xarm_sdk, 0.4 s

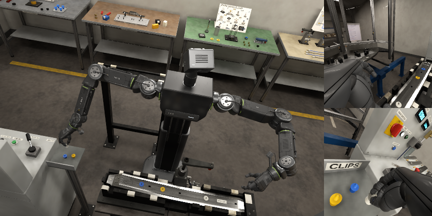R 294 -661 73, 15 0 -99, 57 -82 8, 1, tips 13 32 104, 20 46 106, 5 45 106, -8 35 49, -18 34 45. L 458 328 342, -14 -64 -76, -90 40 -17, 41, tips 13 -3 98, 13 -76 99, 5 -37 62, -8 -33 55, -18 -33 50. Base. Camera 978 -84 1287, -68 -3 -73, -16 98 11
right.set_servo_cartesian([293.5, -661.5, 73.4, 175.1, -6.9, 35.3])
right.set_gripper_position(10)
right.move_thumb(12.7, 32.1, 104.2)
right.move_index(20.5, 46.2, 105.5)
right.move_middle(4.7, 45.2, 105.6)
right.move_ring(-8.2, 35.2, 49.3)
right.move_little(-18.2, 34.3, 45.1)
left.set_servo_cartesian([458.0, 328.5, 342.5, -167.3, -39.0, -122.3])
left.set_gripper_position(428)
left.move_thumb(12.5, -3.1, 97.8)
left.move_index(12.5, -76.0, 98.8)
left.move_middle(5.3, -36.6, 62.4)
left.move_ring(-8.2, -33.4, 55.2)
left.move_little(-17.8, -33.0, 50.1)
base.move(0.0, 0.0, 0.0)

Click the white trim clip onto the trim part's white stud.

right.set_servo_cartesian([308.2, -630.7, 140.5, 174.8, -12.6, 38.8])
right.set_gripper_position(0)
right.move_thumb(13.7, 37.3, 103.5)
right.move_index(18.7, 42.8, 104.0)
right.move_middle(4.7, 43.8, 105.0)
right.move_ring(-8.2, 35.0, 48.5)
right.move_little(-18.1, 34.3, 45.2)
left.set_servo_cartesian([457.8, 328.2, 342.7, -167.2, -39.1, -122.4])
left.set_gripper_position(425)
left.move_thumb(12.1, -3.0, 97.9)
left.move_index(13.2, -75.8, 99.0)
left.move_middle(5.3, -36.6, 62.5)
left.move_ring(-8.2, -33.5, 54.5)
left.move_little(-17.4, -33.1, 49.6)
